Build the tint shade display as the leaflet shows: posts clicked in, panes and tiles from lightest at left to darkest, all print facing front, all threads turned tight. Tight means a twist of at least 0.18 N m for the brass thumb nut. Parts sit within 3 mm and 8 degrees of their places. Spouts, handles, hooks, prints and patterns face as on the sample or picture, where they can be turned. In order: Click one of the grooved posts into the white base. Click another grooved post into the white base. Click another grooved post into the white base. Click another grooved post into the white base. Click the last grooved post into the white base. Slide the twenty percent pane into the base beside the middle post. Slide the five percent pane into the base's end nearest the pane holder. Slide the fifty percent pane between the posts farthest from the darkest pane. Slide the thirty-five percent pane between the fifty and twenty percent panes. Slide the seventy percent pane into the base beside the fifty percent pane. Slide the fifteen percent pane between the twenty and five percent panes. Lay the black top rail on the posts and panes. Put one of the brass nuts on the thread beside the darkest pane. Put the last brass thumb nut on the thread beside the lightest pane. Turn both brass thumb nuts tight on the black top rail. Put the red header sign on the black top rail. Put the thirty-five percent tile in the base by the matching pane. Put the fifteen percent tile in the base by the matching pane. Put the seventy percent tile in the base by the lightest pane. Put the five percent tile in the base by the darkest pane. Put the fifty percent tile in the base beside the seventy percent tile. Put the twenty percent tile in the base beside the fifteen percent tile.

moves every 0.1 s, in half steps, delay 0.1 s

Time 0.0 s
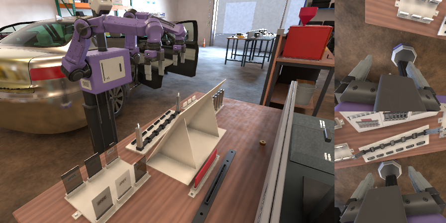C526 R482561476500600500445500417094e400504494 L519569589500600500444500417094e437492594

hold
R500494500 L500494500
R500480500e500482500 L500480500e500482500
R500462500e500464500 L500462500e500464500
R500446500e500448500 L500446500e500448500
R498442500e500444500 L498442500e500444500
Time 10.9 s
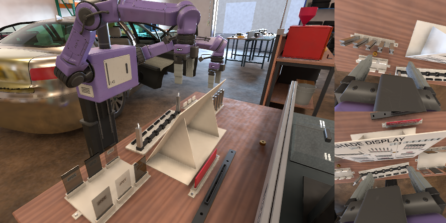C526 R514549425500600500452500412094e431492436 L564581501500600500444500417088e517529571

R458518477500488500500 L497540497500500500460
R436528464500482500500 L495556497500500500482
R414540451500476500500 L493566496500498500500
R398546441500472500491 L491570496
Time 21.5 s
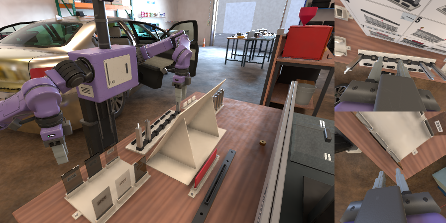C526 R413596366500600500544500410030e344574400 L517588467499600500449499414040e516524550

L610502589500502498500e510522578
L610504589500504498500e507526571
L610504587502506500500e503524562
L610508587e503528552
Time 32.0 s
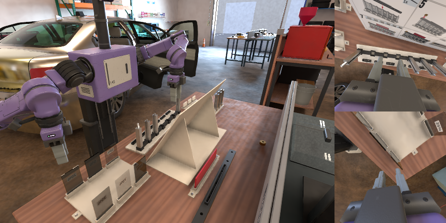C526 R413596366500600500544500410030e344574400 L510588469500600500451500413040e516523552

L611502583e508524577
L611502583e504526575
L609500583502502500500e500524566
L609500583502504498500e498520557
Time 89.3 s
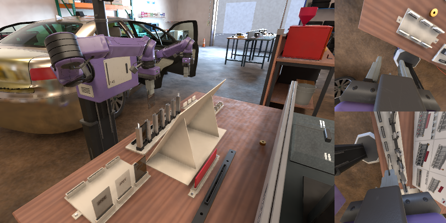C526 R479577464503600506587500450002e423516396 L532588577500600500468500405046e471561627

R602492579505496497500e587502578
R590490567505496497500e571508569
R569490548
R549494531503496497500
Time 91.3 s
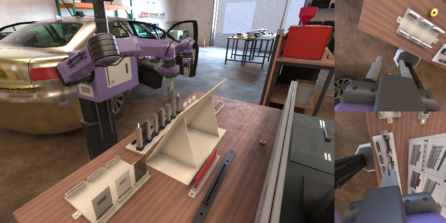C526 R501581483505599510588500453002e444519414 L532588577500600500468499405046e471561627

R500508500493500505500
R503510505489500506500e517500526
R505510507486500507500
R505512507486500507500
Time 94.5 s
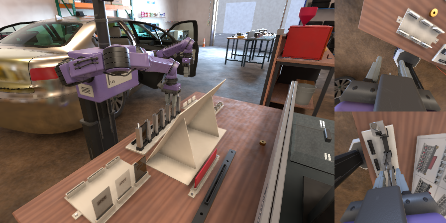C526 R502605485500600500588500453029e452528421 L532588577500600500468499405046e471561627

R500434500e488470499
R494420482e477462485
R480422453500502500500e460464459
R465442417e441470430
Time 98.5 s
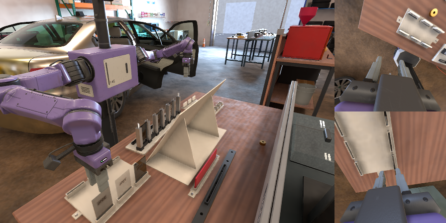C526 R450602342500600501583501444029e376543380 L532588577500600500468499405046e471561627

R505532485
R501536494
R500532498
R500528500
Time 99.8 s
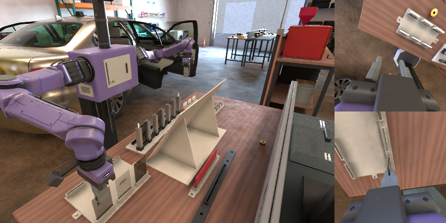C526 R451610340500600500583500444002e378544380 L532588577500600500468499405046e471561627

R500484500e498506500
R500468500
R500452500
R498440502
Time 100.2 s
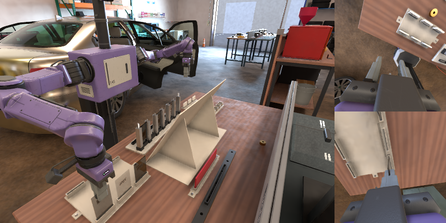C526 R451607340500600500583500444002e377545380 L532588577500600500468500405046e471561627

R497432505
R493428521
R487428542500498500500
R481428570
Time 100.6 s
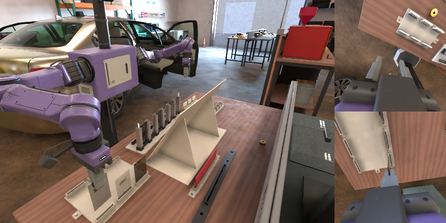C526 R450596342500600500583500444002e376543380 L532588577500600500468500405046e471561627

R474428593502496498500
R474428609
R477430618504498499500
R487438626504498501500
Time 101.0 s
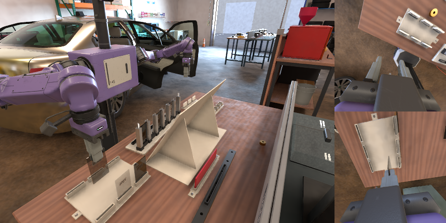C526 R446584356501600500584499445002e368544382 L532588577500600500468500405046e471561627

R498450631504496501500
R512466636504496499500
R526478637504496499500
R536488637504496499500
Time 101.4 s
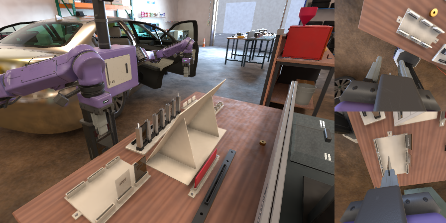C526 R446576380502600502585499447002e364544383 L532588577500600500468500405046e471561627

R542496636504496499500
R544500636
R544500636504498499500e557462490
R544500636504498499500e570460491
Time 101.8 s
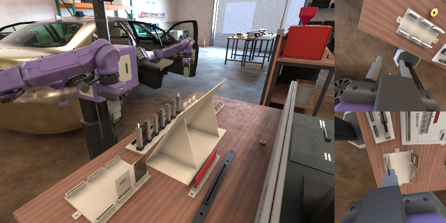C526 R453575402502600503586499448002e372538382 L532588577500600500468500405046e471562627

R546500637507496497500
R548502637
R548502637505496497500
R550502636505496497500
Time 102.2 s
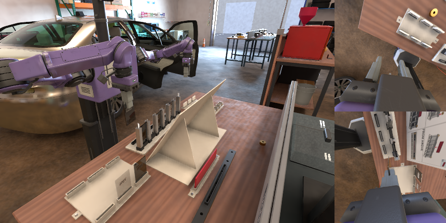C526 R460575424503600505587500450002e385530381 L532588577500600500468500405046e471561627

R553500634
R562502630505496497500e620454530
R574502622e628460540
R586502615505496497500e631470549
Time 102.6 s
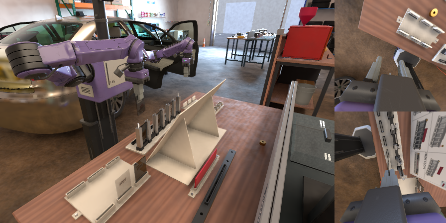C526 R468575443504600506587499452002e399522385 L532588577500600500468500405046e471561627

R598498605e628474561
R600498595505498497500
R597500582
R580500564
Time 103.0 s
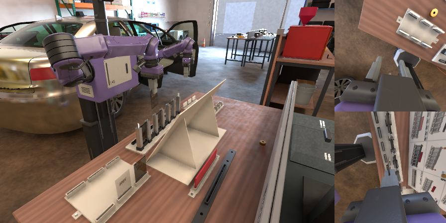C526 R483575460504600507588500453002e420517394 L532588577500600500468500405046e471562627

R560500546
R537500526505500497500
hold
R507500504502500498500
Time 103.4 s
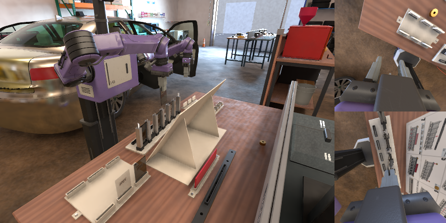C526 R493575467505599509588500453002e431516402 L532588577500600500468499405046e471562627

hold
hold
hold
R500506502
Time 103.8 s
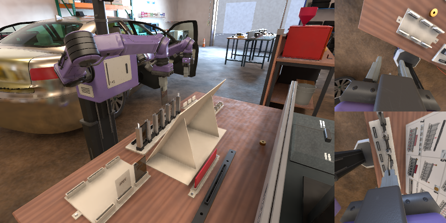C526 R493575467505599509588499453002e431516402 L532588577500600500468499405046e471562627

R499510504
R499516504e509512498
R501518504
R501520504
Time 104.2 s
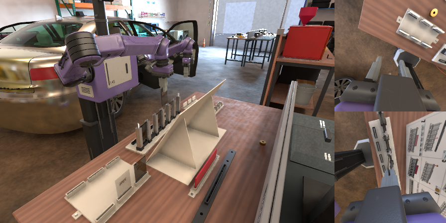C526 R493577468505599509588500453002e432517402 L532588577500600500468499405046e471561627

R502520502
R500516500
R498512498
R497508495
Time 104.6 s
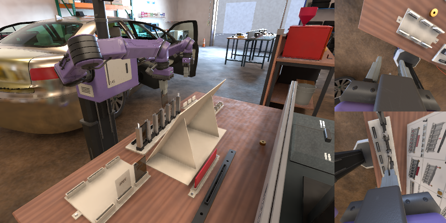C526 R493580468505599509588499453002e433519402 L532588577500600500468499405046e471561627

R497506495
R498506498498500502500
R500508500493500505500
R503510505489500506500
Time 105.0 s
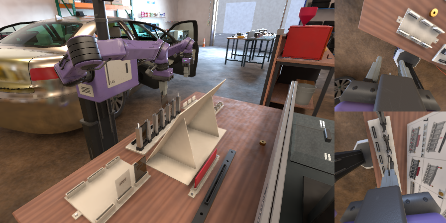C526 R493581468505599509588500453002e433519402 L532588577500600499468499405046e471561627

R505512507486500507500
R505514507486500507500
R505514507489500506500
hold
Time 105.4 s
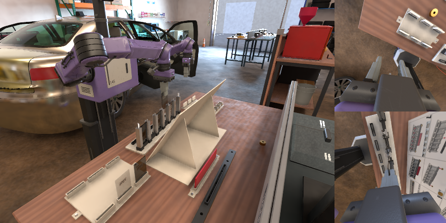C526 R494583470501600502588500453002e437517407 L532588577500600500468499405046e471561627

R502504502
hold
hold
R500508500
R500522500
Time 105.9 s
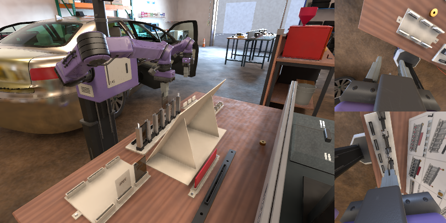C526 R494584470501600500588500453002e438517408 L532588577500600500468499405046e471561627

R500544500e511526496
R500562500e515536495
R500576500e519542496
R500578498e517540496
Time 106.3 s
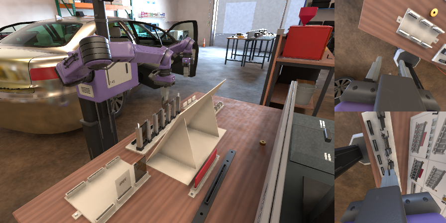C526 R494593470501600500588499453002e440522407 L532588577500600500468499405046e471562627

R500570498
R500556500
R500540500
R502530500
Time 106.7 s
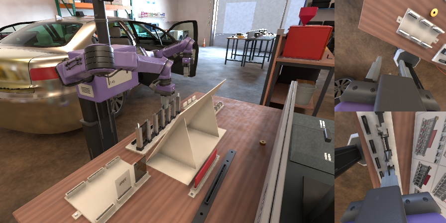C526 R494602470501600500588499453002e442526407 L532588577500600500468499405046e471561627

hold
hold
hold
R500502500500500500527
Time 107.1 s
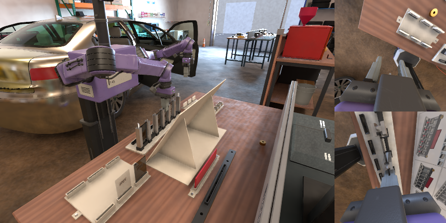C526 R494605470500600500588500453002e443527407 L532588577500600500468499405046e471561627

hold
hold
hold
R500498500
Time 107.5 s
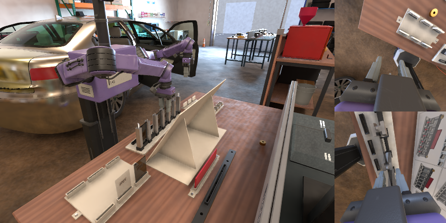C526 R494605470500600500588500453029e443528407 L532588577500600500468499405046e471562627

R500488500
R500474500
R500448498e488476499
R497426493e480468496
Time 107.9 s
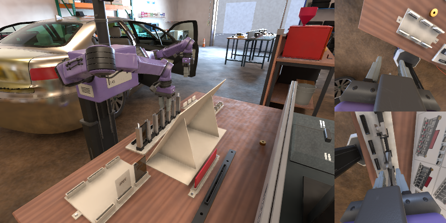C526 R494602470500600500588500453029e442526407 L532588577500600500468499405046e471562627

R489418467e462466477
R477426436500502500500e441468459
R464452402500504500500e422486436
R456474380500506500500e411502428
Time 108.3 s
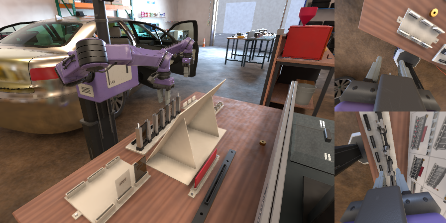C526 R492589462501600500588499452029e434521402 L532588577500600499468499405046e471561627

R453492369e404516426
R451498367e398520431
R451502367500502502500e397526439
R451502367498504502500e397530447
